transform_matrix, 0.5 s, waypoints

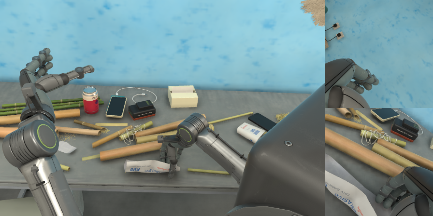R 589 -279 826, -9 19 -98, 85 -50 -18, 65, tips 18 14 148, 25 97 149, 5 98 149, -15 98 145, -33 100 130. L 702 3 1291, 24 -96 15, -97 -24 0, 114, tips 18 13 147, 25 -124 148, 5 -124 149, -15 -125 145, -33 -123 122. Camera 75 338 1641, 55 -61 -57, -71 -70 5
right matrix: 0.526 0.845 -0.090 0.589 0.842 -0.504 0.192 -0.279 0.117 -0.177 -0.977 0.826; gripper: 0.065; thumb: 0.018 0.014 0.148; index: 0.025 0.097 0.149; middle: 0.005 0.098 0.149; ring: -0.015 0.098 0.145; little: -0.033 0.100 0.130
left matrix: -0.037 -0.970 0.240 0.702 0.144 -0.243 -0.959 0.003 0.989 -0.001 0.148 1.291; gripper: 0.114; thumb: 0.018 0.013 0.147; index: 0.025 -0.124 0.148; middle: 0.005 -0.124 0.149; ring: -0.015 -0.125 0.145; little: -0.033 -0.123 0.122

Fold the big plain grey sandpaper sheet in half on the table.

right matrix: 0.530 0.838 -0.129 0.591 0.839 -0.497 0.220 -0.280 0.120 -0.225 -0.967 0.818; gripper: 0.052; thumb: 0.018 0.023 0.148; index: 0.025 0.093 0.149; middle: 0.005 0.093 0.149; ring: -0.015 0.089 0.145; little: -0.033 0.092 0.130
left matrix: -0.036 -0.970 0.240 0.703 0.143 -0.242 -0.960 0.003 0.989 0.000 0.148 1.291
